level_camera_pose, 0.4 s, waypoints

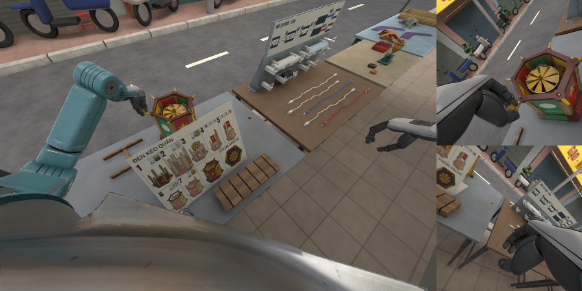R 540 409 282, 2 100 3, -36 -2 93, 21, tips 15 29 124, 24 65 125, 6 65 125. L -305 408 444, -1 100 -1, 17 0 -99, 9, tips 15 -33 124, 24 -55 125, 7 -59 126. Base. Head 15 56. Camera 647, 0 83 56, 100 0 0
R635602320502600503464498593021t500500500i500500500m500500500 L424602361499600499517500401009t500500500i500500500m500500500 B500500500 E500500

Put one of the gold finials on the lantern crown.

R635602320501600503464498593022 L428605371500600500527500404000t500490497i499504498m499506497 E499500
